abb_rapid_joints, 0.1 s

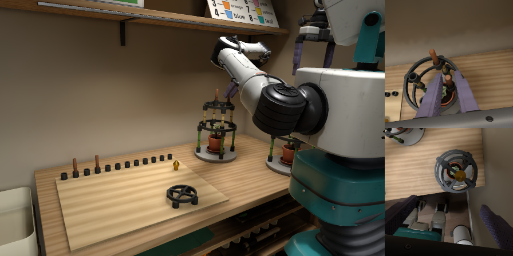R joints 140 26 -109 76 132 -106 48, 440 -160 431, 0 0 -100, 0 -100 0, 128. L joints 112 4 -103 60 -104 79 74, 691 63 304, 61 19 -77, 30 -95 0, 26. Torso joints 392. Base. Camera -413 571 483, 92 -28 -28, -28 -96 5
T_ROB_R: MoveAbsJ [140.5,26.1,-109.3,75.6,132.1,-106.2,47.7], vmax, fine, tool0;
T_ROB_R: g_MoveTo 128.0;
T_ROB_L: MoveAbsJ [111.6,3.9,-103.2,59.6,-103.8,79.1,74.0], vmax, fine, tool0;
T_ROB_L: g_MoveTo 25.8;
Set_torso [392.2];
Set_base [0.0,0.0,0.0];

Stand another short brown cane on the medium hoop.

T_ROB_L: MoveAbsJ [112.0,4.0,-103.0,59.8,-103.6,79.4,74.0], vmax, fine, tool0;
